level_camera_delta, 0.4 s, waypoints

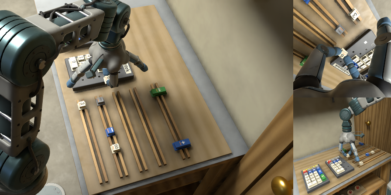R -35 784 618, -2 100 8, -33 -8 94, 14, tips 0 -16 157, 112 0 148, 0 18 157, -112 0 147. Camera 865, 8 82 57, 100 -10 0

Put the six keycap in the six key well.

R454503548513500505486t500502499i495500503m500495498r505500503
